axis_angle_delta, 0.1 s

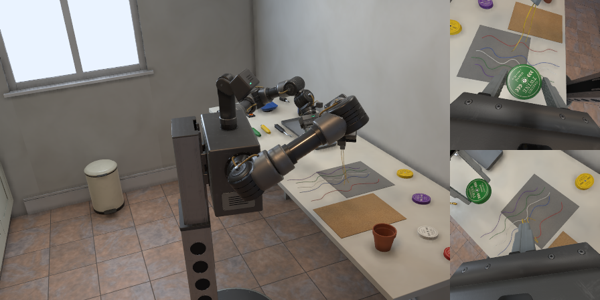R 536 112 202, 24 50 -83, 90 -43 0, 0. L 491 284 166, 14 -69 -71, -98 -20 0, 69. Base. Camera -107 -1478 1019, 8 90 -43, 99 -13 -7

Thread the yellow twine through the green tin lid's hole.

right position: 0.0 0.0 0.7
left position: 1.2 -0.6 1.2; rotation: -0.11 0.00 -0.99 0.5; gripper: 5.5
base: 0.0 0.0 0.0
